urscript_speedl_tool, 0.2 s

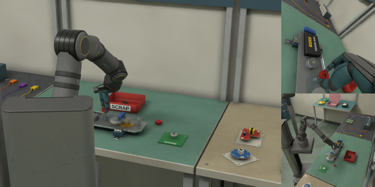R -137 736 1657, 0 100 1, -39 -1 92, 11, tips 13 21 104, 13 53 106, 6 37 53. Base. Camera 1664, 0 38 93, 100 0 0

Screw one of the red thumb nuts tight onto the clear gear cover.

speedl(in_tool([0.002, -0.002, 0.015, -0.01, -0.01, 0.18]), a=5)
rq_move(255)
set_thumb([0.000, 0.000, 0.000])
set_index([0.000, 0.000, 0.000])
set_middle([0.000, 0.000, 0.000])
set_base([0.000, 0.000, 0.00])
